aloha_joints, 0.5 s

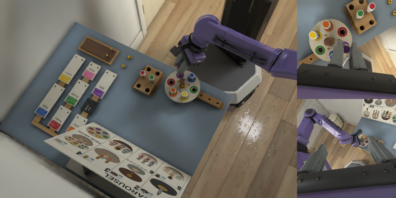R joints 144 63 85 122 121 70 -5, 356 -66 582, 24 75 -61, 83 -49 -27, 94. L joints 79 51 77 129 26 79 44, 428 102 131, 38 -16 -91, -37 -93 0, 19. Torso joints 808. Camera 775 456 1137, -17 -31 -93, -75 66 -9
[1.381, 0.884, 1.350, 2.254, 0.454, 1.380, 0.765, 0.20, 2.506, 1.105, 1.477, 2.129, 2.105, 1.225, -0.095, 1.00, 0.808]

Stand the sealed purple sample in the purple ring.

[1.316, 0.860, 1.310, 2.201, 0.385, 1.319, 0.809, 0.00, 2.506, 1.105, 1.477, 2.129, 2.105, 1.225, -0.095, 1.00, 0.808]
